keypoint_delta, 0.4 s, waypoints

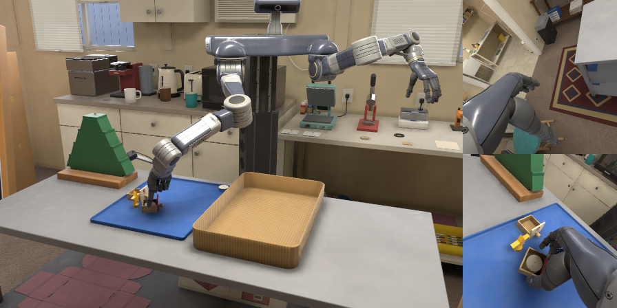R -275 583 1271, -26 97 -3, -13 0 99, 39, tips 15 9 124, 15 84 125, 6 44 74, -9 40 64, -22 40 58. L 736 293 1588, 0 100 0, -32 0 95, 96, tips 15 12 123, 21 -106 124, 4 -106 125, -13 -107 122, -28 -104 102. Base. Camera 629, 0 32 95, 100 0 0

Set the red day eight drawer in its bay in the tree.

R533513506463486493463487493t500500500i500500500m500500500r500500502l501499502 L500500500501500500501500500 B500500500
